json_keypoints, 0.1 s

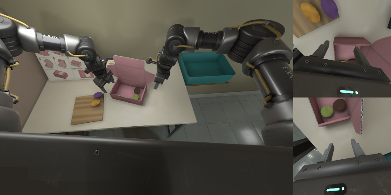R 515 -38 171, 3 17 -98, 98 -21 0, 55. L 517 276 116, 5 -1 -100, 92 -39 5, 78. Base. Head 3 60. Camera 117 3 686, 50 3 -87, 5 -100 0
{"right": {"points": [511.4, -58.7, 289.5, 478.6, -30.6, 171.4, 551.8, -46.1, 171.1]}, "left": {"points": [511.3, 277.8, 235.7, 562.3, 256.7, 118.3, 471.8, 295.4, 113.4]}, "base": [0.0, 0.0, 0.000], "head": [0.050, 1.049]}

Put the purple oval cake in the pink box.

{"right": {"points": [511.5, -58.2, 290.2, 478.7, -30.1, 172.1, 551.9, -45.6, 171.8]}, "left": {"points": [508.6, 322.4, 236.8, 543.9, 285.9, 117.5, 476.9, 358.0, 116.2]}}
